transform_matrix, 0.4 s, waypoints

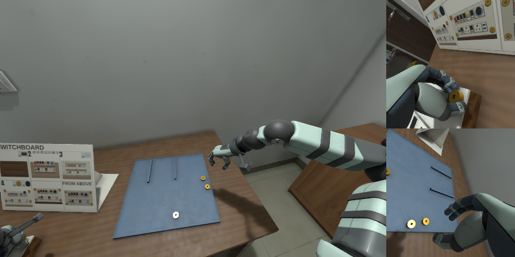R 447 -215 969, -1 0 -100, 70 71 0, 35, tips 13 15 104, 20 63 105, 5 63 105, -9 34 56. L 413 503 845, 0 0 -100, -61 -79 -1, 22, tips 13 -22 104, 20 -56 105, 5 -57 105, -9 -34 55. Base. Camera 139 -23 1410, 78 -21 -59, -26 -97 0
right matrix: -0.712 0.702 -0.009 0.447 0.702 0.712 0.003 -0.215 0.009 -0.004 -1.000 0.969; gripper: 0.035; thumb: 0.013 0.015 0.104; index: 0.020 0.063 0.105; middle: 0.005 0.063 0.105; ring: -0.009 0.034 0.056
left matrix: 0.791 -0.612 0.003 0.413 -0.612 -0.791 0.004 0.503 -0.001 -0.005 -1.000 0.845; gripper: 0.022; thumb: 0.013 -0.022 0.104; index: 0.020 -0.056 0.105; middle: 0.005 -0.057 0.105; ring: -0.009 -0.034 0.055
base: 0.000 0.000 0.000

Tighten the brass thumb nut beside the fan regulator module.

right matrix: -0.712 0.702 -0.008 0.446 0.702 0.712 0.005 -0.214 0.009 -0.002 -1.000 0.970; thumb: 0.013 0.016 0.104; middle: 0.005 0.064 0.105; ring: -0.009 0.034 0.054
left matrix: 0.575 -0.818 0.000 0.412 -0.818 -0.575 -0.005 0.503 0.004 0.003 -1.000 0.845; gripper: 0.017; thumb: 0.013 -0.028 0.105; middle: 0.006 -0.057 0.105
